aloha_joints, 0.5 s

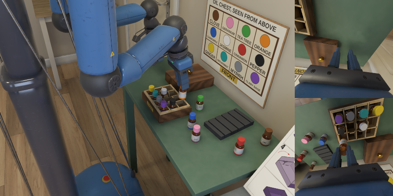R joints -30 -10 110 -6 -90 30, 383 -69 134, 20 -1 -98, 1 100 -1, 20. L joints -4 -12 108 -1 -84 4, 410 199 112, 21 0 -98, -1 100 0, 25. Torso joints 831. Base. Camera -35 -762 657, 30 75 -59, 92 -38 -1
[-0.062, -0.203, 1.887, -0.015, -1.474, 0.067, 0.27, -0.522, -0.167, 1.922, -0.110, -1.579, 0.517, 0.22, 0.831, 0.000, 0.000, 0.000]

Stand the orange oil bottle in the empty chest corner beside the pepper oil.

[-0.061, -0.203, 1.886, -0.014, -1.473, 0.066, 0.27, -0.523, -0.169, 1.893, -0.108, -1.543, 0.522, 0.00, 0.831, 0.000, 0.000, 0.000]
